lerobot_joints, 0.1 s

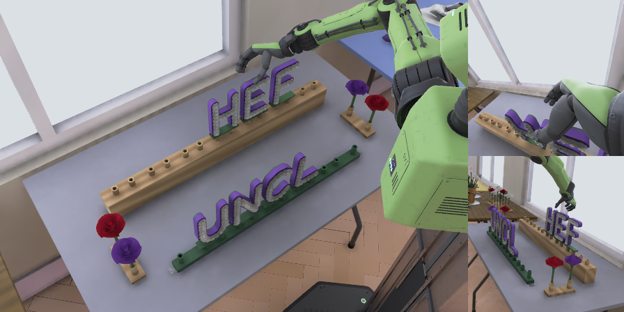R joints -35 82 76 16 141, 453 -556 1076, 46 55 -70, 75 -66 -2, 62, tips 15 8 124, 21 84 125, 5 86 125, -12 88 122. Torso joints 882. Base. Camera 383 543 2055, 6 -61 -79, -99 -11 1
{"j1.pos": -35.1, "j2.pos": 81.8, "j3.pos": 76.1, "j4.pos": 16.4, "j5.pos": 140.9, "grip.pos": 65, "thumb_x.pos": 15.0, "thumb_y.pos": 8.3, "thumb_z.pos": 124.3, "index_x.pos": 21.2, "index_y.pos": 84.4, "index_z.pos": 125.0, "middle_x.pos": 4.5, "middle_y.pos": 86.5, "middle_z.pos": 125.5, "ring_x.pos": -12.2, "ring_y.pos": 87.9, "ring_z.pos": 122.0, "t1.pos": 882.4, "forward.pos": 0.0, "left.pos": 0.0, "turn_left.pos": 0.0}

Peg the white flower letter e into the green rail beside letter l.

{"j1.pos": -34.7, "j2.pos": 77.6, "j3.pos": 74.2, "j4.pos": 15.4, "j5.pos": 138.6, "grip.pos": 56, "thumb_x.pos": 15.0, "thumb_y.pos": 12.3, "thumb_z.pos": 124.3, "index_x.pos": 21.2, "index_y.pos": 78.4, "index_z.pos": 125.0, "middle_x.pos": 3.5, "middle_y.pos": 81.5, "middle_z.pos": 125.5, "ring_x.pos": -12.1, "ring_y.pos": 84.7, "ring_z.pos": 122.0, "t1.pos": 882.4, "forward.pos": 0.0, "left.pos": 0.0, "turn_left.pos": 0.0}
